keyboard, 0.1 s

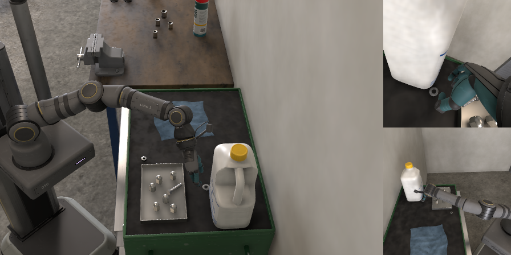R 78 1055 823, 40 92 -5, -12 0 -99, 22, tips 13 15 91, 14 64 92, 5 37 62. Camera 1099, 3 71 71, 100 -4 0

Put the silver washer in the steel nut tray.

> d8 f10 s1
